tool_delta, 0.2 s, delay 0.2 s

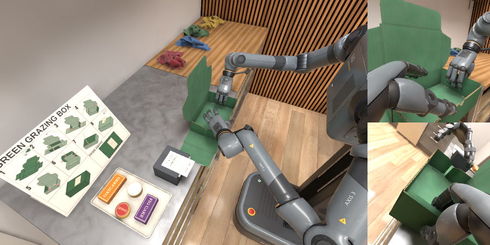R 222 715 798, 0 100 -1, -44 -1 -90, 3, tips 17 38 121, 24 58 125, 6 59 124, -14 60 120. L 179 652 583, 39 68 62, 65 27 -71, 85, tips 46 -23 125, 30 -117 118, 6 -130 118, -20 -130 109. Base. Camera 1555, 0 75 67, 100 1 0

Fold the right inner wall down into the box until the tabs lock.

R478500500500500501497t504522490i498483493m500492496r500499499 L524488496485478480501t500500500i500500500m500500500r500499500 B500500500
